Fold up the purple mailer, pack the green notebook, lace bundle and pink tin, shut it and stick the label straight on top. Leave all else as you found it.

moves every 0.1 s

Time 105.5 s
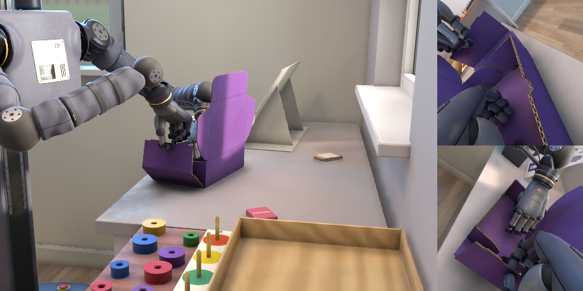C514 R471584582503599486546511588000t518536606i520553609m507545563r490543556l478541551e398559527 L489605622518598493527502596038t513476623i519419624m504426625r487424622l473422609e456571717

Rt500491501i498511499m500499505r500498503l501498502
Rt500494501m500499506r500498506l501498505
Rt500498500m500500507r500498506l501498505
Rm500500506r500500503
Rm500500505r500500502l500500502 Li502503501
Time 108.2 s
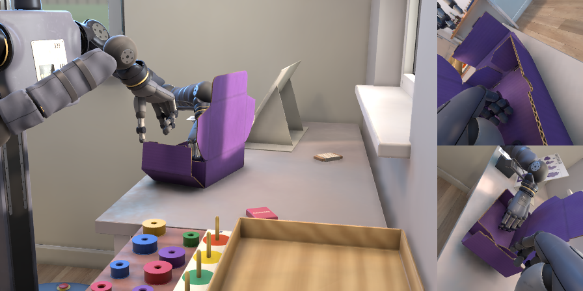C514 R463569568512599493546500589084t517495625i519601625m504587625r487575621l476560606e386555517 L489605622517598493527502596038t513476623i519419625m504427625r487424622l473422609e456571717

Rt498493498i502504499m500519500r501526501l496539500
Rm500507500r501513498l501515495
Rm500505500l500509495
Rr500504499 Lt503500500i502504500m500499500
Lt503502500i502503500
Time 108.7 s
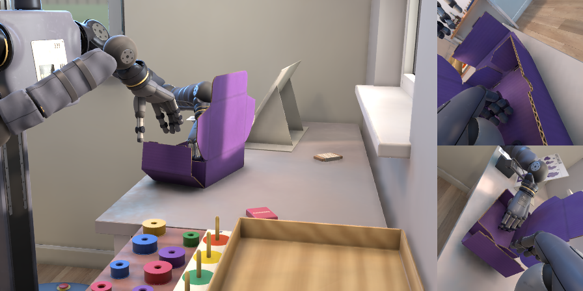C514 R463569568512599493546500589096t515488623i521605624m504606625r488607622l472602604e386555517 L489605622517598493527502596038t513476623i519419625m504427625r487424622l473422609e456571717

R502503498503500499500t500505501i500495501m500495500r500495500l500499501
R501505495508499496500
R500507492512498494500t500509501i500493500m500490500r500490500l500496502 Lt503498501i502505501m500501500
R500508491513498494500t500507501i500495500m500495500r500496500l500497501 Lt503496501
R500509492513498494500t500506500i500490500m500490500r500491500l500492503 Li502506501
